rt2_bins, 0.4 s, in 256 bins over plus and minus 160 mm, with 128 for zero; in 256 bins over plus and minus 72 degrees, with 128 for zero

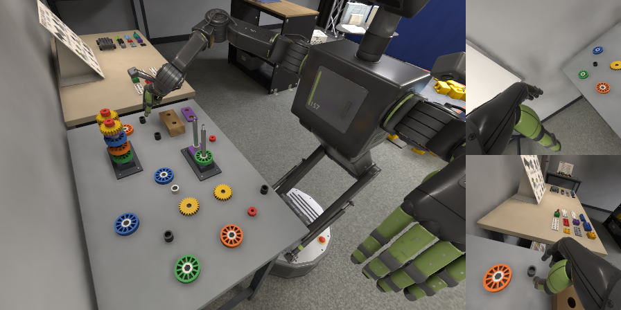R 540 -466 58, 40 -7 -91, -16 -99 0, 23, tips 15 20 124, 15 73 125, 6 43 74, -10 40 66, -21 39 60. L 417 325 309, 0 0 -100, -100 0 0, 96, tips 15 12 123, 21 -106 124, 4 -106 125, -13 -107 122, -28 -104 102. Base. Camera 669 310 565, -42 -57 -71, -84 53 7

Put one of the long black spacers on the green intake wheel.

0 136 127 117 128 128 128 193 128 128 128 128 128 128 128 128 128 128 128 128 128 128 128 128 128 128 128 128 128 0 128 128 128 128 128 128 128 128 128 128 128 128 128 128 128 128 128 128
